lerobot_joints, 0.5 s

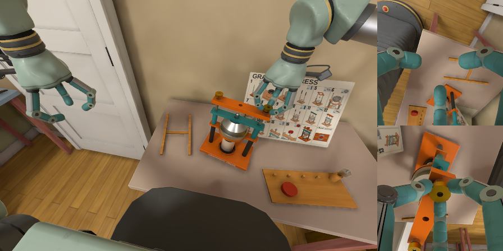R joints 110 32 -94 95 -112 117 50, 503 -154 299, 0 1 -100, -89 46 0, 22, tips 0 -19 146, 17 9 146, -16 9 146. L joints 131 73 -99 121 -117 139 49, 333 372 339, 1 0 -100, 64 77 0, 50, tips 0 33 133, 28 -16 134, -28 -16 134. Torso joints 327. Base. Camera 104 17 601, 67 14 -73, 20 -98 0
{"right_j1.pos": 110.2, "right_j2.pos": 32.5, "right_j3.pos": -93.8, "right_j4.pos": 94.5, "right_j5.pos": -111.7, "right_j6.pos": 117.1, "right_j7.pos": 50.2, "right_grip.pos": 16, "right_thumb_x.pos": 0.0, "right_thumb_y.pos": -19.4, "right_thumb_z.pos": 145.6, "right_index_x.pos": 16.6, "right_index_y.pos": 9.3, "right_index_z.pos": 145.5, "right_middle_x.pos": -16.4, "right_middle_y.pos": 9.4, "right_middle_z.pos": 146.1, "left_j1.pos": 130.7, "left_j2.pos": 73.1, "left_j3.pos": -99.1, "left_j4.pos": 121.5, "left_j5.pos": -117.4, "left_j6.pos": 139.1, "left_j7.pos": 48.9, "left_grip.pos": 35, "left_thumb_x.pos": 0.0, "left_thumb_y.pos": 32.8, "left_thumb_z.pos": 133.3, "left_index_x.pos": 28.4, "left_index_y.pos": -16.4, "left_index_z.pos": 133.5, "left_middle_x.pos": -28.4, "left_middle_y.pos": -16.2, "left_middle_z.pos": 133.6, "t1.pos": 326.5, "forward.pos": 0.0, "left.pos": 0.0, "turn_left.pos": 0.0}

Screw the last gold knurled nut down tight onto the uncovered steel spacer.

{"right_j1.pos": 104.9, "right_j2.pos": 32.2, "right_j3.pos": -85.5, "right_j4.pos": 94.3, "right_j5.pos": -121.1, "right_j6.pos": 126.5, "right_j7.pos": 121.7, "right_grip.pos": 5, "right_thumb_x.pos": 0.0, "right_thumb_y.pos": -10.8, "right_thumb_z.pos": 141.6, "right_index_x.pos": 3.6, "right_index_y.pos": 3.3, "right_index_z.pos": 139.5, "right_middle_x.pos": -3.8, "right_middle_y.pos": 1.5, "right_middle_z.pos": 139.1, "left_j1.pos": 130.8, "left_j2.pos": 73.0, "left_j3.pos": -99.1, "left_j4.pos": 121.4, "left_j5.pos": -117.4, "left_j6.pos": 139.2, "left_j7.pos": 48.9, "left_grip.pos": 35, "left_thumb_x.pos": 0.0, "left_thumb_y.pos": 32.9, "left_thumb_z.pos": 133.3, "left_index_x.pos": 28.7, "left_index_y.pos": -16.4, "left_index_z.pos": 133.6, "left_middle_x.pos": -28.0, "left_middle_y.pos": -16.5, "left_middle_z.pos": 133.6, "t1.pos": 326.0, "forward.pos": -0.1, "left.pos": 0.2, "turn_left.pos": 0.0}
